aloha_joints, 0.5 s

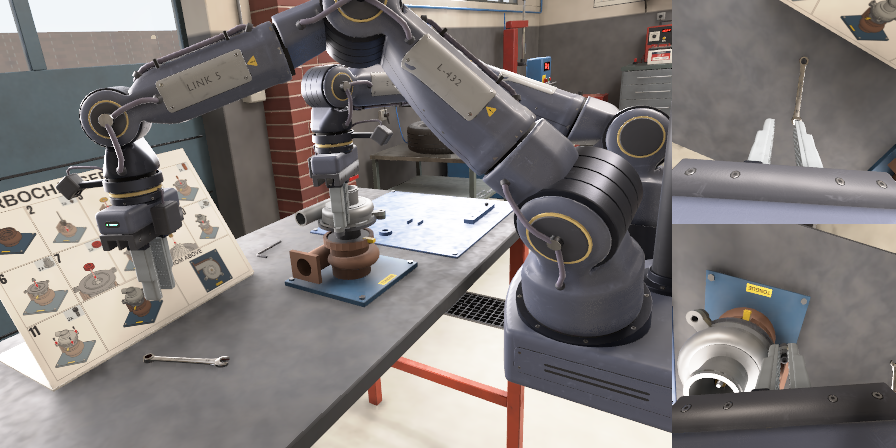R joints -18 72 62 66 114 -93 -124, 446 157 137, -1 0 -100, -33 94 0, 9. L joints -6 45 -63 65 26 75 -21, 509 480 138, 0 -1 -100, 43 -90 1, 22. Torso joints 516. Base. Camera -55 775 394, 61 -73 -32, -78 -61 -10
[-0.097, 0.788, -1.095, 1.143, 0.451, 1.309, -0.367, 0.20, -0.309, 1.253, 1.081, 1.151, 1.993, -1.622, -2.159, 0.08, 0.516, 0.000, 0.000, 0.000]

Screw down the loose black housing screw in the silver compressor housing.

[-0.096, 0.788, -1.094, 1.143, 0.451, 1.309, -0.367, 0.20, -0.360, 1.211, 0.966, 1.127, 2.087, -1.565, -1.222, 0.06, 0.516, 0.000, 0.000, 0.000]
